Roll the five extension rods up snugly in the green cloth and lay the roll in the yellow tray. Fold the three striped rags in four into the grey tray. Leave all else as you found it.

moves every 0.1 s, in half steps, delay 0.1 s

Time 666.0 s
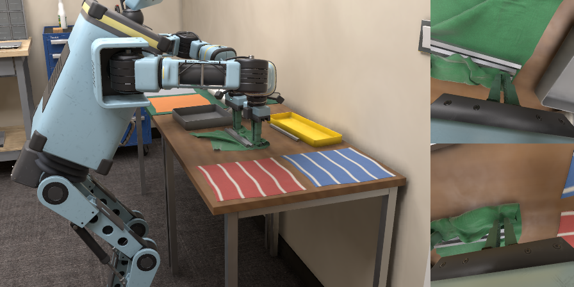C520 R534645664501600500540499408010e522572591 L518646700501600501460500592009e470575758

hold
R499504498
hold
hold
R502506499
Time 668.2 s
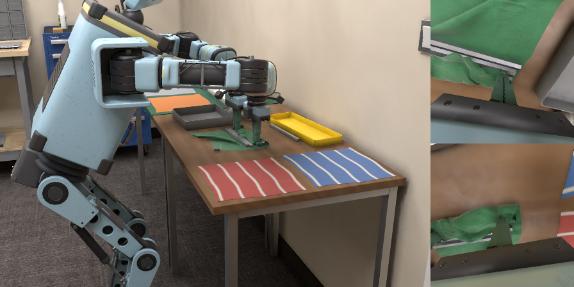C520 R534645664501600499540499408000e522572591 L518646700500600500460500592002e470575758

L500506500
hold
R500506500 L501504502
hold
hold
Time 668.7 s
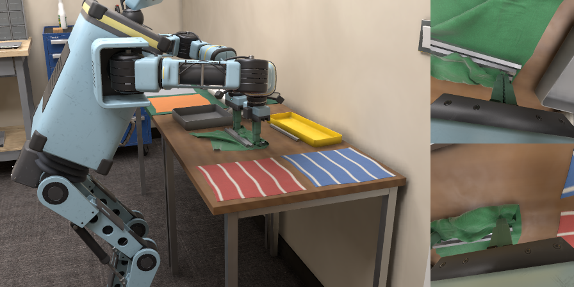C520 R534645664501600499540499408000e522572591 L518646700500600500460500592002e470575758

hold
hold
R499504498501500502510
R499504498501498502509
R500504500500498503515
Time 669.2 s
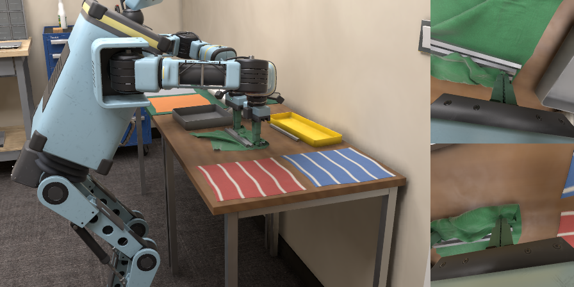C520 R534645664500600500540500409008e522572590 L518646700500600500460500592002e470575758

hold
hold
hold
R500504500500500500507
hold
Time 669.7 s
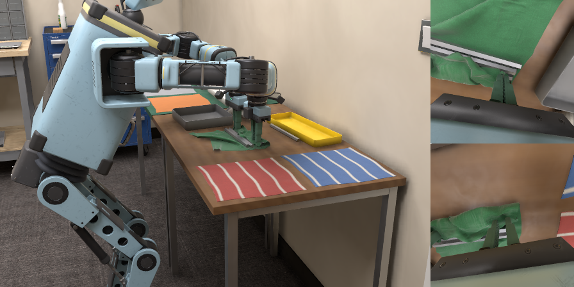C520 R534645664500600500541500409022e522572590 L518646700500600500460500592002e470575758

hold
hold
R499504498500500500508
hold
R500502500
hold
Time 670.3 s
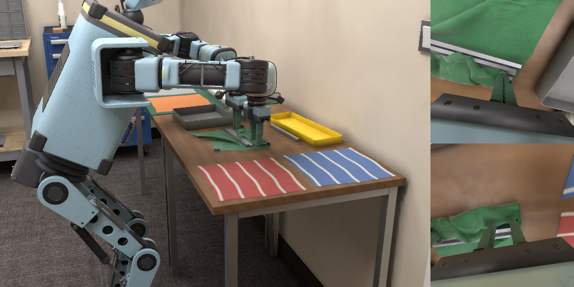C520 R534645664500600500541500409030e522572590 L518646700500600500460500592002e470575758

hold
hold
R500498500500500500503
R500492503500500500505
R501490504500502500500
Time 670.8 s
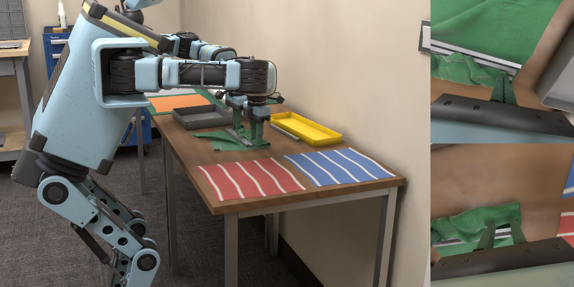C520 R534644664500600500541500409035e522572590 L518646700500600500460500592002e470575758

R501494504
R502502503
R504508505
R502508503
R501504502500500500503
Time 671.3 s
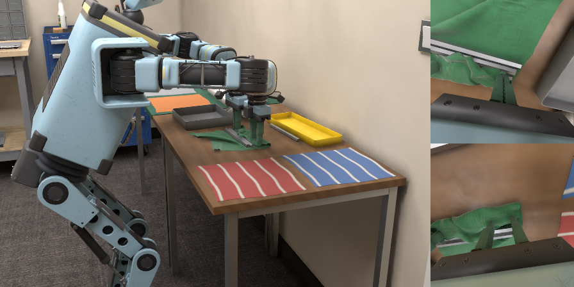C520 R534645665500600500540500408035e522572591 L518646700500600500460500592002e470575758

hold
hold
R500500500500500500497
hold
hold
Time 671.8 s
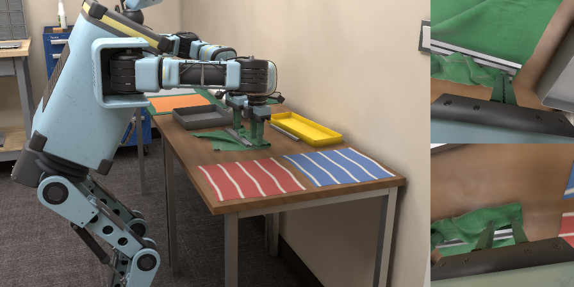C520 R534645665500600500540500408035e522572591 L518646700500600500460500592002e470575758

hold
R500502500
R500506500
R500508500500500500503
R500508500500500500496
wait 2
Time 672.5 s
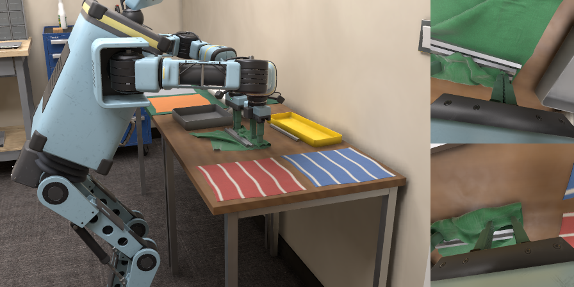C520 R534645665500600500540500408032e522573591 L518646700500600500460500592002e470575758

R500506500
R500506500498500501494
hold
hold
hold
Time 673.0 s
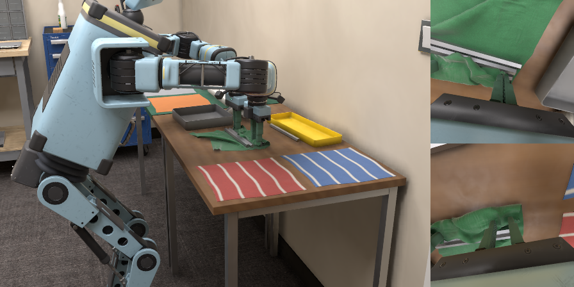C520 R534645666500600500540500408025e522573592 L518646700500600500460500592002e470575758

R499506498501500502495
hold
R500506500500500500495
hold
R500506500500500500495
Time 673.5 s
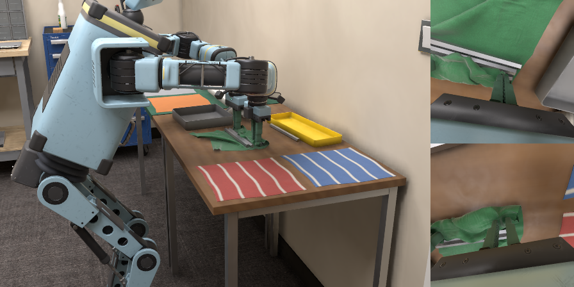C520 R534645665500600500540500408015e522573591 L518646700500600500460500592002e470575758

hold
R500506500498500501497
hold
R500506500500500500495
hold
